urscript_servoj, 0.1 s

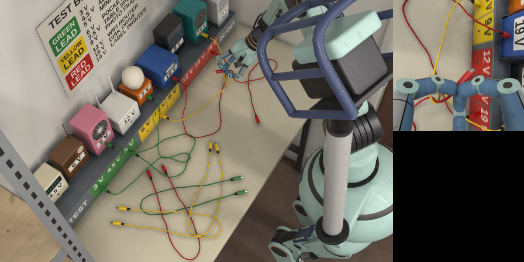R joints 33 30 118 -103 -42 101, 468 -135 122, 48 41 -78, 85 -42 31, 2, tips 0 -10 132, 7 4 129, -7 6 133. Torso joints 287. Base. Camera -164 806 1541, 34 -41 -84, -83 -55 -7
servoj([0.5713, 0.5318, 2.0541, -1.7971, -0.7327, 1.7644])
rq_move(251)
set_thumb([0.000, -0.010, 0.132])
set_index([0.007, 0.004, 0.129])
set_middle([-0.007, 0.006, 0.133])
set_torso([0.287])
set_base([0.000, 0.000, 0.0000])

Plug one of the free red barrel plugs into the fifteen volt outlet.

servoj([0.5579, 0.5345, 2.0630, -1.6451, -0.6628, 1.7692])
rq_move(255)
set_thumb([0.000, -0.007, 0.130])
set_index([0.006, 0.003, 0.129])
set_middle([-0.003, 0.002, 0.129])
set_base([0.000, 0.000, -0.0001])
